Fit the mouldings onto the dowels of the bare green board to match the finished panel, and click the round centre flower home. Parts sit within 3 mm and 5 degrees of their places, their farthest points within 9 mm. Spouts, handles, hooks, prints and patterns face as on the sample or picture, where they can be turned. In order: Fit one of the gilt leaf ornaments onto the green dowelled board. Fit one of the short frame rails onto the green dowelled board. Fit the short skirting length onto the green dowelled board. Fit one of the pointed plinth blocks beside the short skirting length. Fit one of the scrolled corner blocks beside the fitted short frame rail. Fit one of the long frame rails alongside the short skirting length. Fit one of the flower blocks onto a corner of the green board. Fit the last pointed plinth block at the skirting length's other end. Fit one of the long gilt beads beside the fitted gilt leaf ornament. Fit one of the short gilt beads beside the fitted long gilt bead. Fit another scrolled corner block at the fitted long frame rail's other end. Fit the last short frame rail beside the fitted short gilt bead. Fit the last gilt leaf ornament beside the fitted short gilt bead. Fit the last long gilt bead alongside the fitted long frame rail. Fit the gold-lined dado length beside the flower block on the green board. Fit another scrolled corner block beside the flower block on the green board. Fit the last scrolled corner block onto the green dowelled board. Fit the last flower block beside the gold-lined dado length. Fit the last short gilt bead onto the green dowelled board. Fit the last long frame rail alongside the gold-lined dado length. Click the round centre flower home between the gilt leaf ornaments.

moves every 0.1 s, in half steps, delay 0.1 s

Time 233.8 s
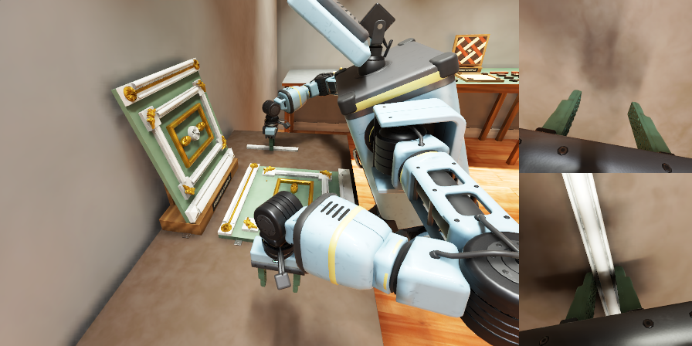C533 R510655550499600500480500402025e580582578 L505634341500600501403500523063e564566292

R500478500
R500462500
R500450500
R499446490500504500500
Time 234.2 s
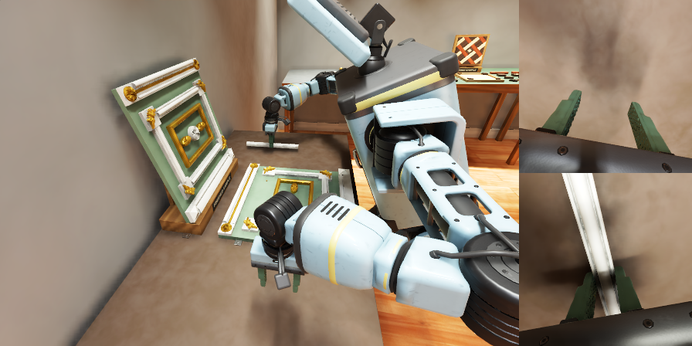C533 R510649550499600501480500402025e581580578 L505634341500600501403500523063e564566292

R497448474500510498500
R492458453500520498500
R489468431500530500500e464494491
R486478409500538500500e450498485
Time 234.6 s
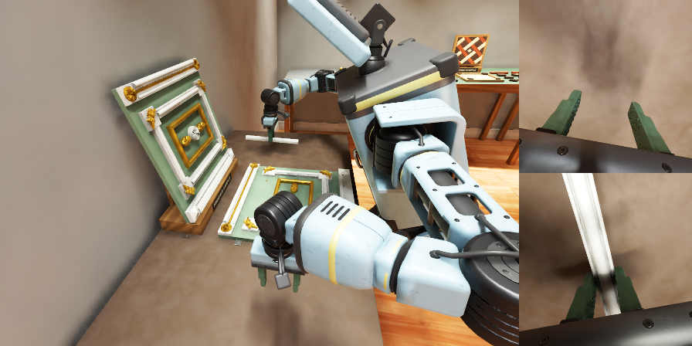C533 R509639542500600501469500405025e579578578 L505634341500600501403500523063e564566292

R484482393500544498500
R482488383500550498500
R482490379498552500500
R484496379498552500500
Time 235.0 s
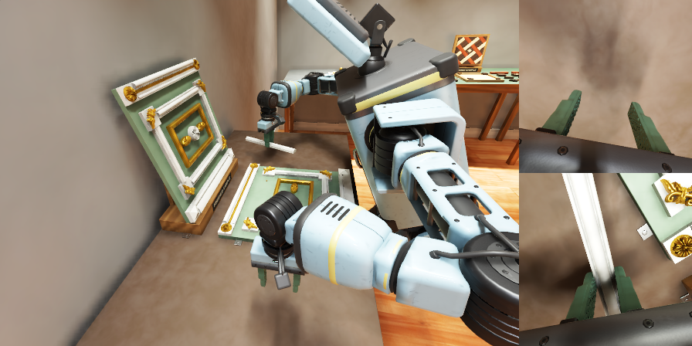C533 R506636519500600501439500421025e565579572 L505634341500600501403500523063e564566292

R482496381498552500500
R482498383500550498500e419512436
R482502381500550498500e422510428
R482502381498552500500
